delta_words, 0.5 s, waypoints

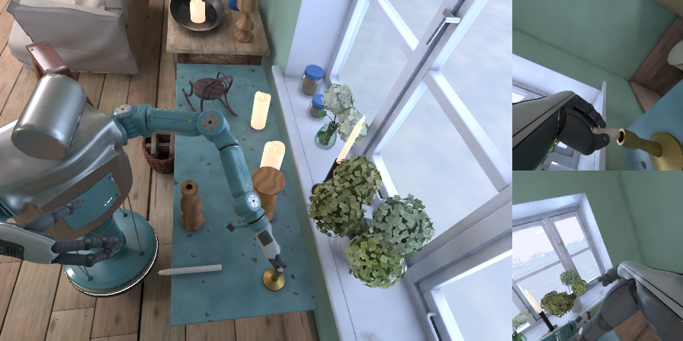R -232 549 257, 64 42 65, 73 -7 -68, 96, tips 15 -12 123, 21 106 124, 4 106 125. L 191 983 359, 49 86 -16, -34 35 87, 11, tips 15 -33 124, 22 -57 124, 5 -62 125. Camera 1898, 10 80 59, 99 -12 0

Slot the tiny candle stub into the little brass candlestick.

R right 0 tipaway 0 L down 8 cw 1 tipleft 1 close 11t500490497i500503499m500506498
